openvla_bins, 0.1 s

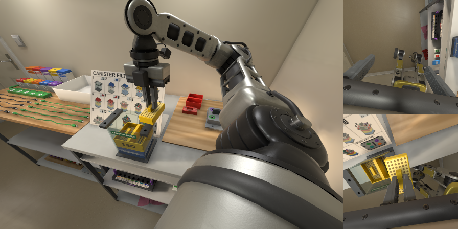R -63 -33 363, 1 79 61, 94 21 -28, 11. L -365 95 20, 0 79 62, 59 -50 64, 110. Base. Head -54 38. Camera 452, 0 -79 -61

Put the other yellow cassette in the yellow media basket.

115 128 132 128 124 124 0 128 128 128 128 128 128 255 128 128 128 128 128
